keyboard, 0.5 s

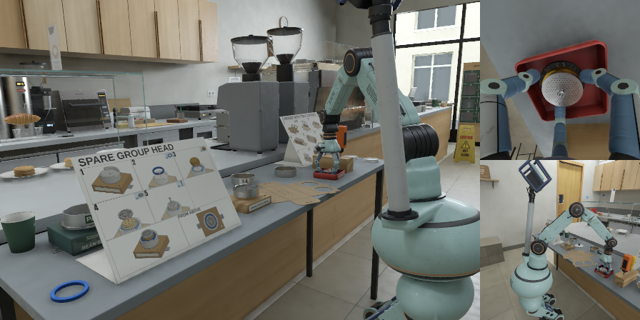R 409 371 1576, 1 100 -7, -18 7 98, 63, tips 0 -40 146, 34 20 146, -34 20 146. Base. Camera 400, -1 19 98, 100 3 0

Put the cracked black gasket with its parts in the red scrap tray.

> a1 f5 w3 i3 z5 thumb 0 -5 1 index 8 4 2 middle -8 4 2
